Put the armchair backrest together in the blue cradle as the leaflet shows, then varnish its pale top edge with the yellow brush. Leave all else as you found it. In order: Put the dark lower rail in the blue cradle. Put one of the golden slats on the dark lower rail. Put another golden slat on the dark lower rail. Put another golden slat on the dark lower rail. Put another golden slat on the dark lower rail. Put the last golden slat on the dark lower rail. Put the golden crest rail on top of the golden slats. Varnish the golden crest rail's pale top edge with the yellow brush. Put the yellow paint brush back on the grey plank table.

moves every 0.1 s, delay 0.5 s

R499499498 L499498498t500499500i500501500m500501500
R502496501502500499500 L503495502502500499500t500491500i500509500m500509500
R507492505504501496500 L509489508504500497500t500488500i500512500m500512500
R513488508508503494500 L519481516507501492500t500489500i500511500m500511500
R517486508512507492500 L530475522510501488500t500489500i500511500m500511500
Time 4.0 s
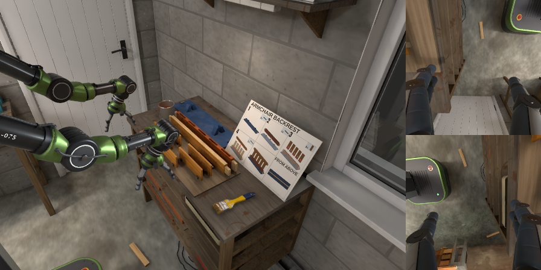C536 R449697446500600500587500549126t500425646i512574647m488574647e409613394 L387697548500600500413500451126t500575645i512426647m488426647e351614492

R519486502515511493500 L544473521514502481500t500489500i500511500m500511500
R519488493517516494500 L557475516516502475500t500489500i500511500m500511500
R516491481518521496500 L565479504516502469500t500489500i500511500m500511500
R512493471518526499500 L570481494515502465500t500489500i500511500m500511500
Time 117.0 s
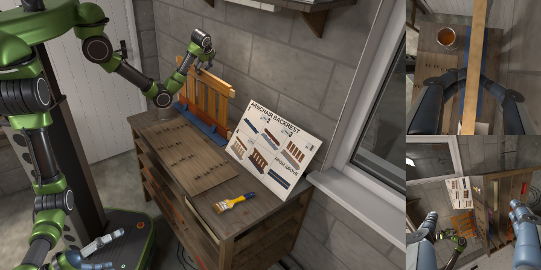C536 R438669351575535556468593484126t500425646i512574647m488574647e372677400 L497643603476593529582504556014t500515644i512484646m488484646e444656555

hold
L498497499
hold
hold
hold
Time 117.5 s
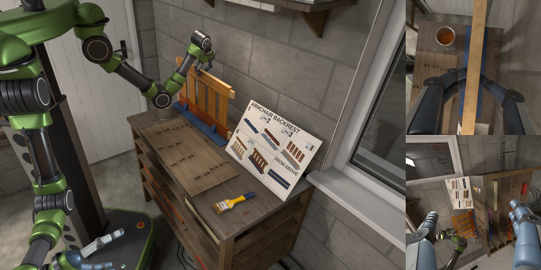C536 R438669351575535556468593484126t500425646i512574647m488574647e372677400 L497644603476593529582504556014t500515644i512484646m488484646e443656555

L499501499499499500500
L499503499
L499505500499499501500
L499504500
L499505500
L499505500t500478490i500522490m500521491
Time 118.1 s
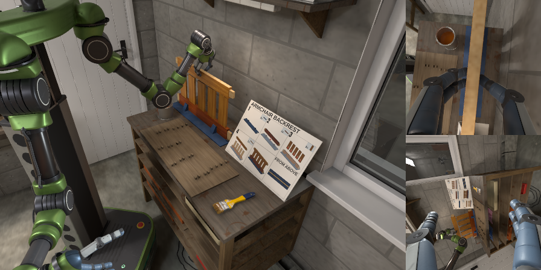C536 R438669350575535556468593484126t500425646i512574647m488574647e372677400 L497644603476593529582504556014t500515644i512484646m488484646e443656555

L499506500
L499507500
L498509499
L498509499
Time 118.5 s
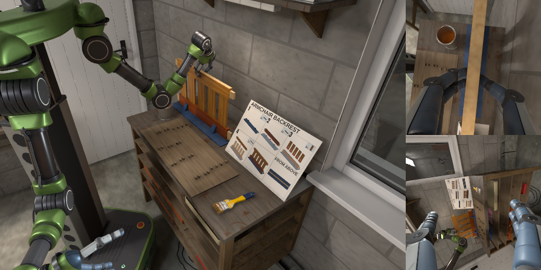C536 R438669350575535556468593484126t500425646i512574647m488574647e372677400 L497646603475593528582505557014t500515644i512484646m488484646e443657555

L499508499
L499507500
hold
hold
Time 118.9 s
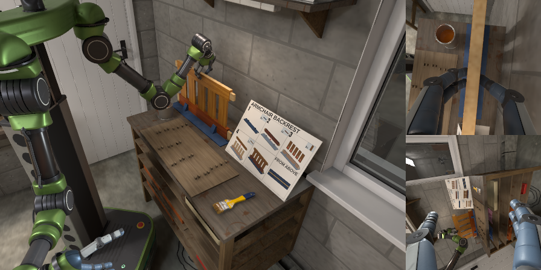C536 R438669350575535556468593484126t500425646i512574647m488574647e372677400 L497649603475593528582505557014t500515645i512484646m488484646e441658554

hold
hold
L499502500t500488496i500511496m500511496
Lt500501500i500501500m500501500
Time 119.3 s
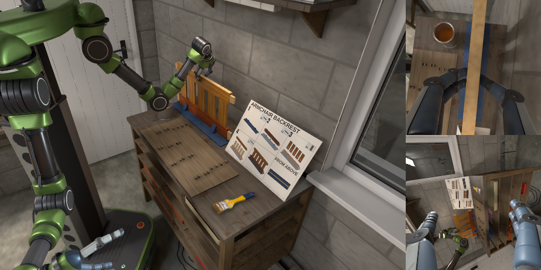C536 R438669350575535556468593484126t500425646i512574647m488574647e372677400 L497652603475593528582505557014t500515645i512484646m488484646e439660554

Lt500502500i500499500m500499500
Lt500502500i500497500m500497500
L499501501t500503500i500496500m500496500
Lt500506500i500493500m500493500
Lt500506500i500495500m500495500
hold
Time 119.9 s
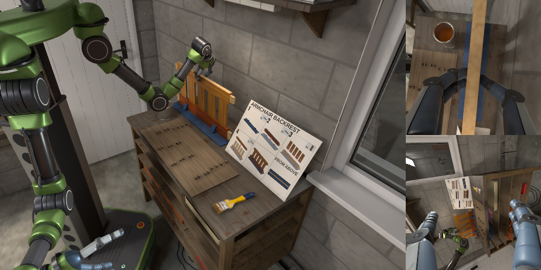C536 R438669350575535556468593484126t500425646i512574647m488574647e373677400 L497652603475593528582505557016t500517645i512484647m488484646e439660553

hold
Lm500499500
hold
hold
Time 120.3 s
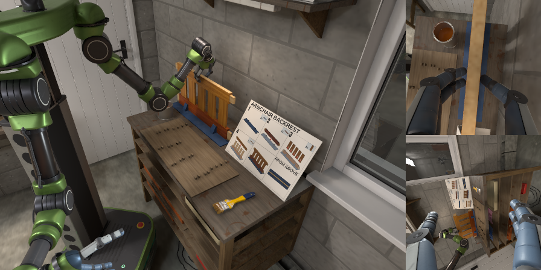C536 R438669350575535556468593484126t500425646i512574647m488574647e372677400 L497653603475593528582505557026t500522645i512478647m488479646e439660553

hold
L499499500
L499494500t500504500i500497500m500497500
L499484500
L499472500500500499500i500497500
L498462498
L492462489502500498500
L483471475504501496500
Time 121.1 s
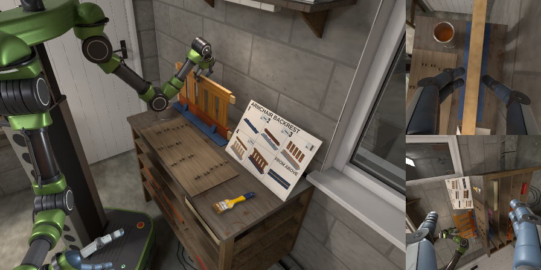C536 R438669350575535556468593484126t500425646i512574647m488574647e372677400 L497653603475593528582505557031t500525645i512476647m488476646e439660553

L475483463506502494500
L471493457507502493500
L477499459508501490500
L489504463509499486500
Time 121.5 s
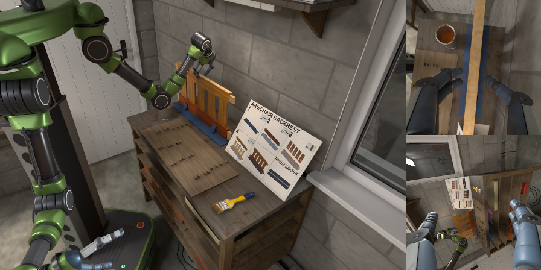C536 R438669350575535556468593484126t500425646i512574647m488574647e372677400 L497645603475593528582505557038t500528645i512473647m488473647e443657555

L501508462511498480500
L509512455513498474500
L511514449515501471500
L511515445516505471500
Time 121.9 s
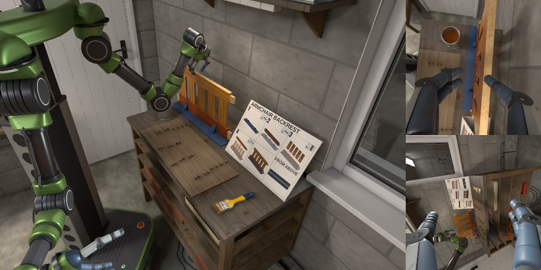C536 R438669350575535556468593484126t500425646i512574647m488574647e372677400 L490637592482592534583496556038t500528645i512473647m488473647e442659549

L512516444516510473500
L513518444516515476500
L514519445516518478500
L514520446517521480500
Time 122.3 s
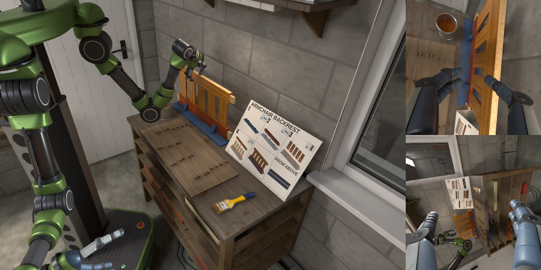C536 R438669350575535556468593484126t500425646i512574647m488574647e372677400 L490640578502589546578470555038t500528645i512473647m488473647e430668537

L514521447516525481500
L514522447516528483500
L514522446514530485500
L514523446513531488500
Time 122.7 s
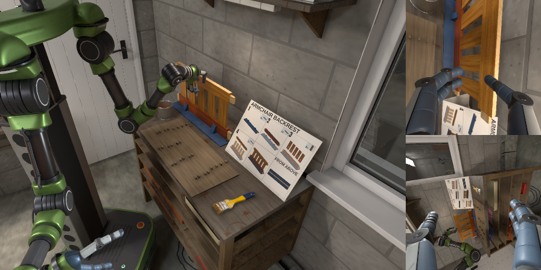C536 R438669350575535556468593484126t500425646i512574647m488574647e372677400 L495644559534572560567437539038t500529645i512473647m488473647e405677528

L514523447511531491500
L515524448510532493500
L515524448508532496500
L516524449507532499500
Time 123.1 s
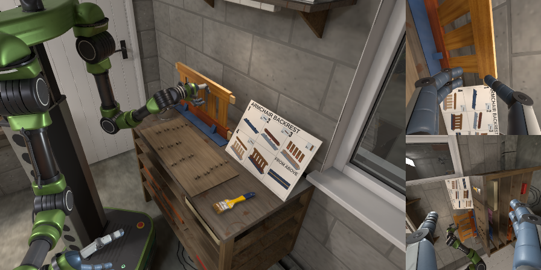C536 R438669350575535556468593484126t500425646i512574647m488574647e373677400 L501651540564549559556418506038t500529645i512473647m488473647e384679532

L517525446507533503500
L519528441508536508500
L520528440508535512500
L520526443508532515500
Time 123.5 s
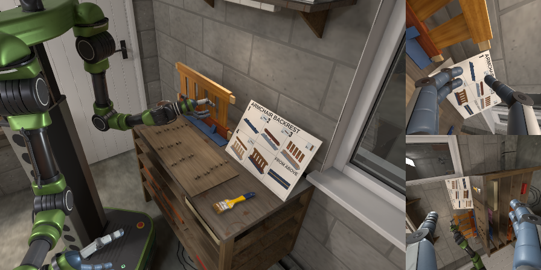C536 R438669350575535556468593484126t500425646i512574647m488574647e373677400 L507658520588531537542413475038t500529645i512473647m488473647e374679536

L519524448509528517500
L519523450510525520500
L519523450511523523500
L519523450513520525500
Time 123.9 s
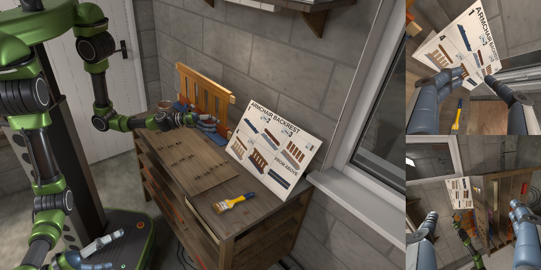C536 R438669350575535556468593484126t500425646i512574647m488574647e373677400 L513666499595531503529417453038t500529645i512473647m488473647e375679535

L519523451515517528500
L518521452516514529500
L516519455517510530500
L514517460517507530500
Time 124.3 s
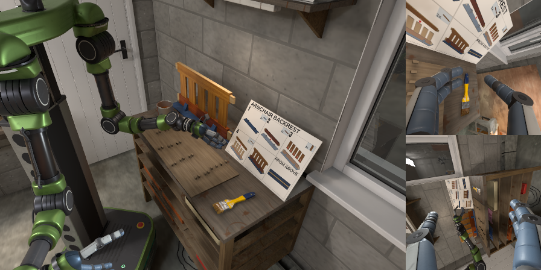C536 R438669350575535556468593484126t500425646i512574647m488574647e373677400 L520676478583550475524428435038t500529645i512473647m488473647e389679530

L512514466517504528500
L511512472516502526500
L508509478514501522500
L506506484512501519500
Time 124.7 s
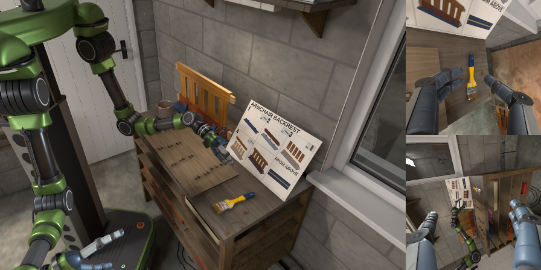C536 R438669350575535556468593484126t500425646i512574647m488574647e373677400 L526686460556577470528449419038t500529645i512473647m488473647e413675521

L504504489510501515500
L502501493508500511500
L499500496505500507500
hold
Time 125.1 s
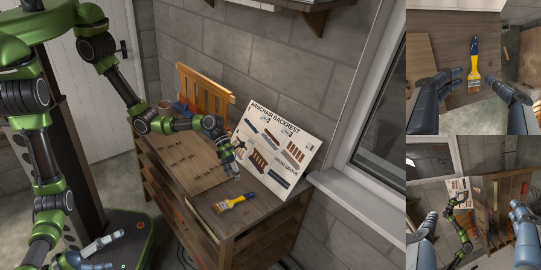C536 R438669350575535556468593484126t500425646i512574647m488574647e372677400 L531693448523596485535477409038t500529645i512473647m488473647e435662508

L499499500
hold
hold
hold
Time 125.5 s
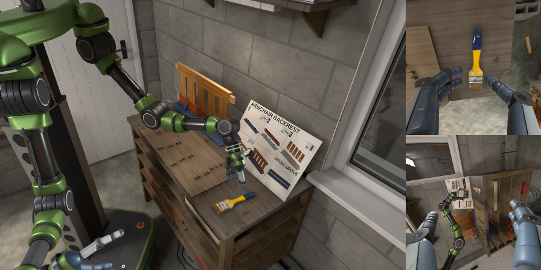C536 R438669350575535556468593484126t500425646i512574647m488574647e372677400 L532695443503600498537497407038t500529645i512473647m488473647e447650500

hold
L499499502
L499499503
hold
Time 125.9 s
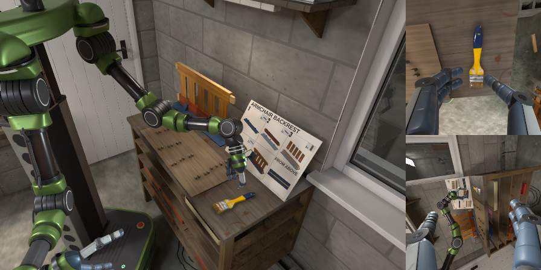C536 R438669350575535556468593484126t500425646i512574647m488574647e372677400 L532695442500600500537500407038t500529645i512473647m488473647e449647498

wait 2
B501499501
B506493507
B515483518
B523476526
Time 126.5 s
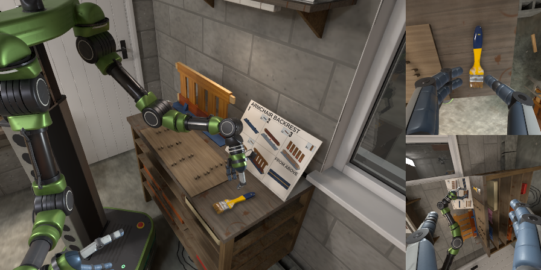C536 R438669350575535556468593484126t500425646i512574647m488574647e372677400 L532695443500600500537500407038t500529645i512473647m488473647e449648499

B522477524
B514485514
hold
hold
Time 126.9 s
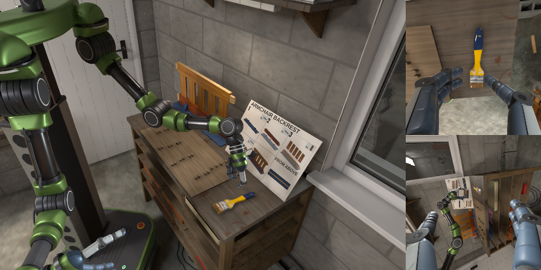C536 R440668350574535557468593483126t500425646i512574647m488574647e374677399 L534694444501600500539500408038t500529645i512473647m488473647e449648498

hold
hold
hold
hold
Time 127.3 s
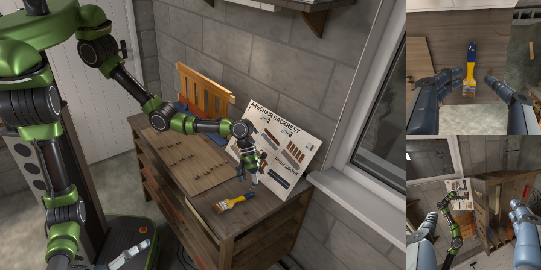C536 R456670343570535562468593483126t500425646i512574647m488574647e386677390 L544696442500600501544501410038t500529645i512473647m488473647e455647494

hold
hold
hold
hold
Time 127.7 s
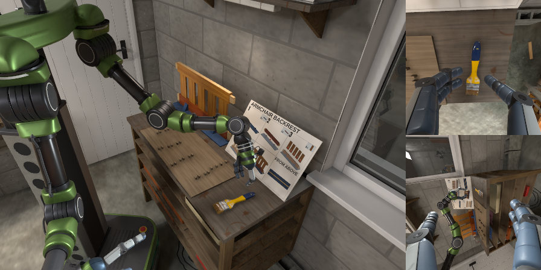C536 R453668346571535561469593482126t500425646i512574647m488574647e386677391 L541694445501600500544500410038t500529645i512473647m488473647e455648494

hold
L500500500
L499502501
L499513502
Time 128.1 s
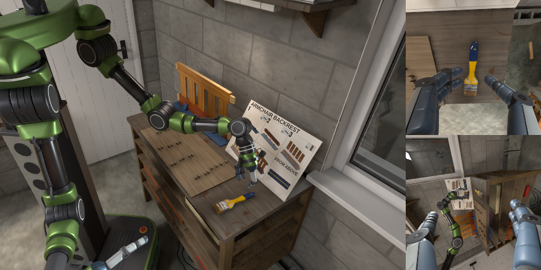C536 R454669345571535561469593482126t500425646i512574647m488574647e386677390 L542695444500600500544500410038t500529645i512473647m488473647e455648494

L499526502
L499541502
L500547501
L500544501
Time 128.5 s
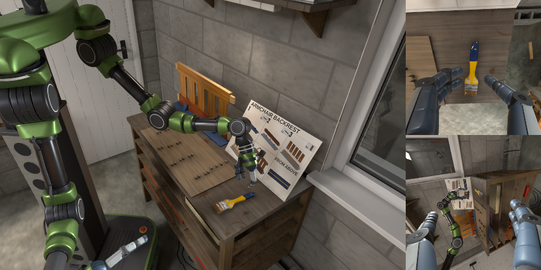C536 R454669345571535561469593482126t500425646i512574647m488574647e386677390 L542695444500600500544500410038t500529645i512473647m488473647e455648494

L500535501500500500500
L499526501
L498520501
L498511501
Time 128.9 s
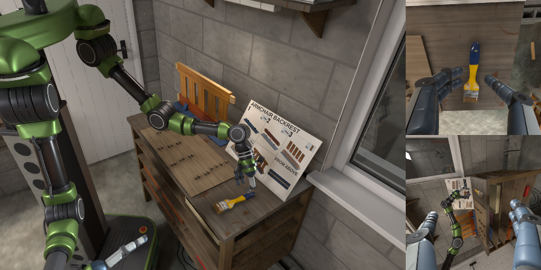C536 R454669345571535561469593482126t500425646i512574647m488574647e386677390 L542705444500600500544500410038t500529645i512473647m488473647e455648494

hold
L499501501
Lt500496500i500505500m500505500
hold
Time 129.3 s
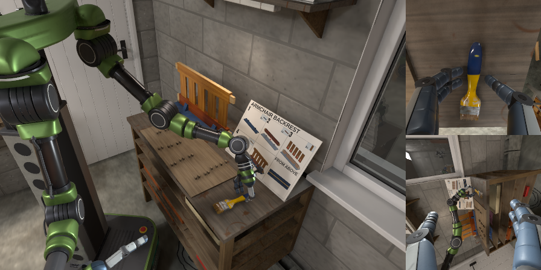C536 R454669345571535561469593482126t500425646i512574647m488574647e386677390 L542717444499600500544501410038t500529645i512473647m488473647e456646494

Lt500496500
Lt500496500i500505500m500505500
L498501502t500496500i500505500m500505500
Lt500496500i500505500m500505500
Lt500496500i500505500m500505500
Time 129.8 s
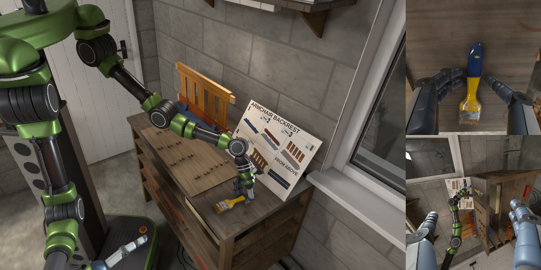C536 R454669345571535561469593482126t500425646i512574647m488574647e386677390 L542719444500600500544500410037t500528645i512473647m488474646e457645493

Lt500496500i500505500m500505500
Lt500496500i500505500m500505500
Lt500499500i500501500m500501500
Lt500490496i500508497m500507497
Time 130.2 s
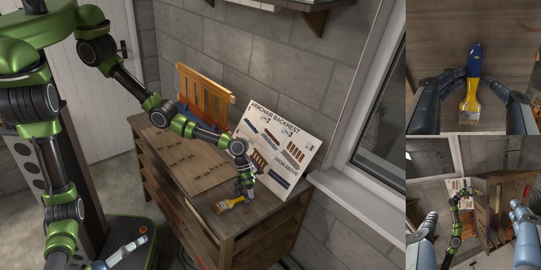C536 R454669345571535561469593482126t500425646i512574647m488574647e386677390 L543719444500600500544500410027t500523645i512479647m488480646e457645493

Lt500481492i500515494m500514494
Lt500475488i500519492m500519492
Lt500477489
Li500519492
Lt500478490m500519492
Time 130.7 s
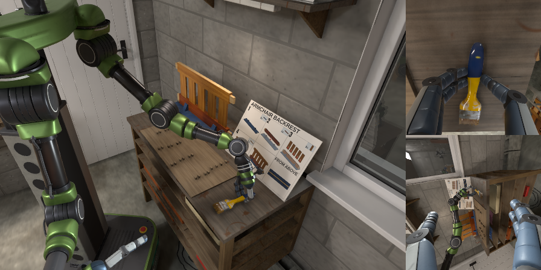C536 R454669345571535561469593482126t500425646i512574647m488574647e386677390 L543719444500600500544500410021t500521646i512482647m488484647e457645493

hold
hold
L498488501
L498475502501499500500
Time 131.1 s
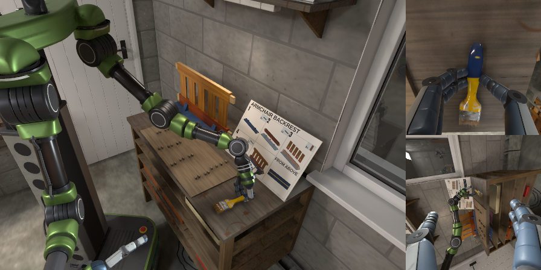C536 R454669345571535561469593482126t500425646i512574647m488574647e386677390 L542719444500600500544500410017t500518644i512483646m488485646e457645493

L496460505505495498500
L493451508510490496500
L489448511513487495500
L488447511516485495500
L487448510517484495500
L486449511517484495500
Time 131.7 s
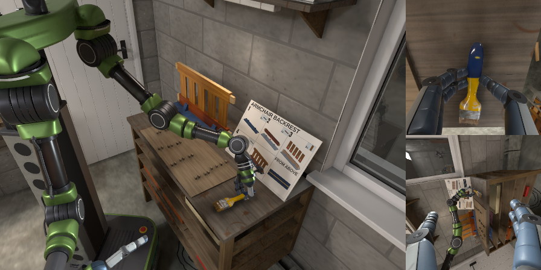C536 R455669345571535561469593482126t500425646i512574647m488574647e386677390 L542715445500600501545501410017t500518644i512483646m488485646e456646494

L483453519516485495500
L478460530516486495500
L473471544514487496500
L470481553512489496500
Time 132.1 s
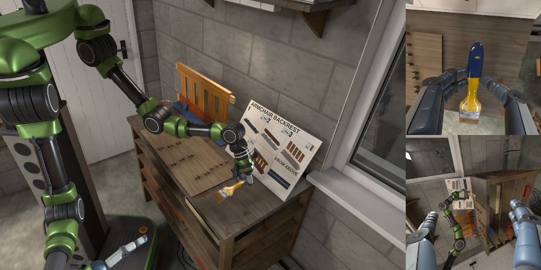C536 R454669345571535561469593482126t500425646i512574647m488574647e386677390 L539697448504598517558512419017t500518644i512483646m488485646e450651492

L469488559511490497500
L469490561511490497500
L469490561511490497500
L468490561511491497500
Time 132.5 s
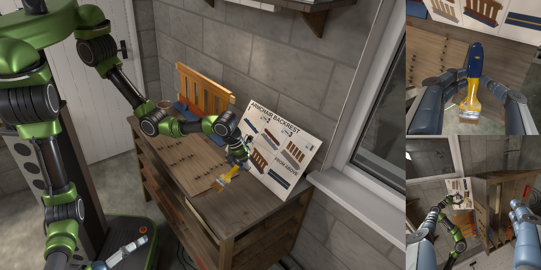C536 R454669345571535561469593482126t500425646i512574647m488574647e386677390 L533682456506593536572521434017t500518644i512483646m488485646e447653489

L468491560511491498500
L467491560510491498500
L467491560510490498500
L467491560511490497500
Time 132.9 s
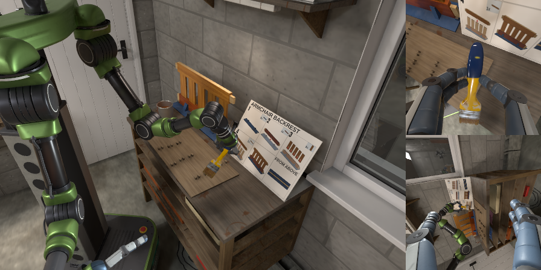C536 R454669345571535561469593482126t500425646i512574647m488574647e386677390 L522677475505588548580525446017t500518644i512483646m488485646e439661495

L467491560511490497500
L467491560511490497500
L466491560511490497500
L466491559511490497500
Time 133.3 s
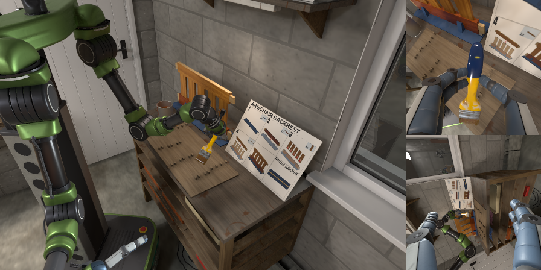C536 R454669345571535561469593482126t500425646i512574647m488574647e386677390 L511674496502581558587528458017t500518644i512483646m488485646e430668502

L466492559511490497500
L466492559512490497500
L466492559512490497500
L465492559512490497500
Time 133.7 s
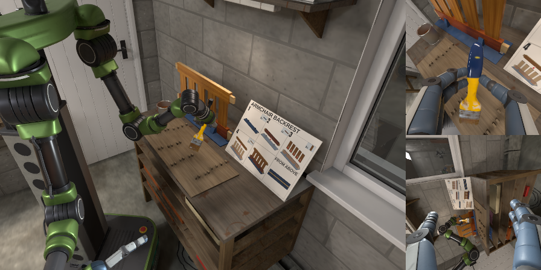C536 R454669345571535561469593482126t500425646i512574647m488574647e386677390 L500670516498574568592528472017t500518644i512483646m488485646e420674509

L465493559511490497500
L465493559511490497500
L465494559511490497500
L465494558512490497500
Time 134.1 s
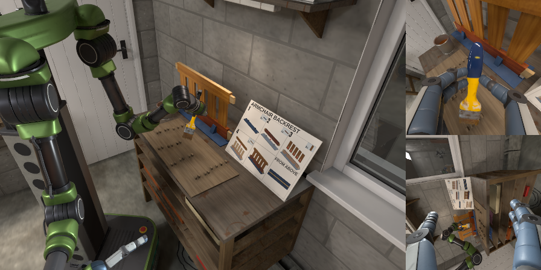C536 R454669345571535561469593482126t500425646i512574647m488574647e386677390 L488667537492565576595527487017t500518644i512483646m488485646e410677516

L465494558512490497500t500479491i500520491m500520491
L465494558512490496500
L465495559512490496500
L465496559512490496500
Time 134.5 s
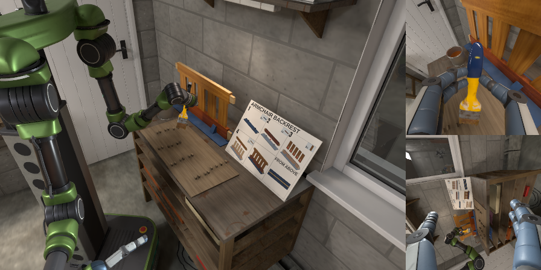C536 R454669345571535561469593482126t500425646i512574647m488574647e386677390 L475665557485555582597524502017t500518644i512483646m488485646e398679521

L465496558512490497500
L464496558512489496500
L465497558512489496500
L465499559512489496500
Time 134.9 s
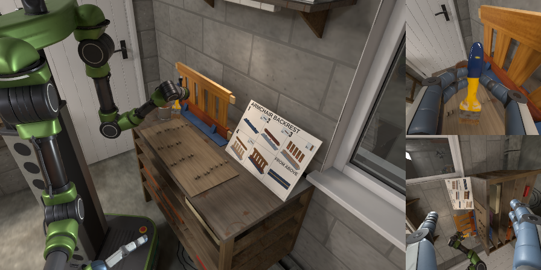C536 R454669345571535561469593482126t500425646i512574647m488574647e386677390 L463662577476544586597519517017t500518644i512483646m488485646e387679522

L467501557512490497500
L469504552511491497500
L478510538508494498500
L487516522505496498500
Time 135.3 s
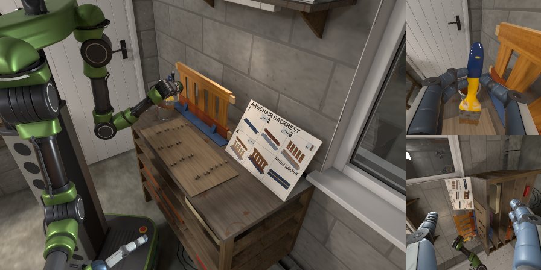C536 R454669345571535561469593482126t500425646i512574647m488574647e386677390 L450661597466534588594511532017t500518644i512483646m488485646e380679519

L495514509
L498508503
hold
L499501501
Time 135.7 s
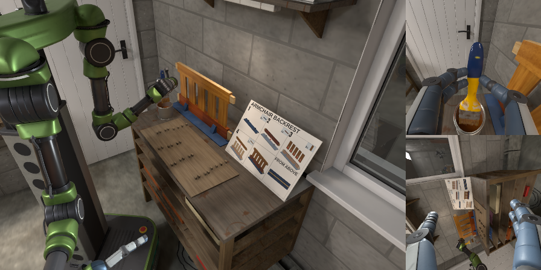C536 R454669345571535561469593482126t500425646i512574647m488574647e386677390 L439661616457523587590502544017t500518644i512483646m488485646e380679516

hold
hold
hold
hold
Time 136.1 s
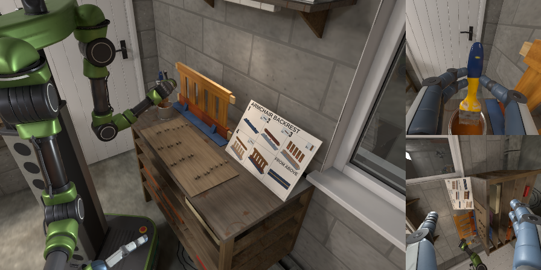C536 R454669345571535561469593482126t500425646i512574647m488574647e386677390 L437665619455521587589500546017t500518644i512483646m488485646e380679514

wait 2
L499507500500498501500
L499513500501495501500
L499522500
L499527501
L499531500
L498531500
L499527500
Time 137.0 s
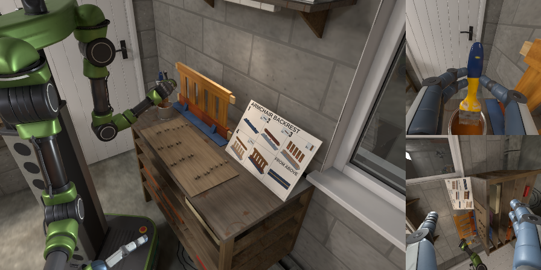C536 R454669345571535561469593482126t500425646i512574647m488574647e386677390 L437665619454521586588500547017t500518644i512483646m488485646e380679514

L499522501
L499514501
L499505501
L499490500
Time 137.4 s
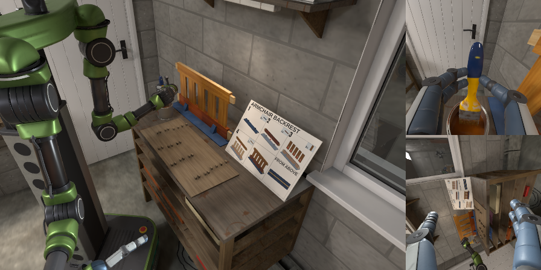C536 R454669345571535561469593482126t500425646i512574647m488574647e386677390 L437674619451520585587500550017t500518644i512483646m488485646e379679514

L499476500
L499464500
L499456500
L501452498
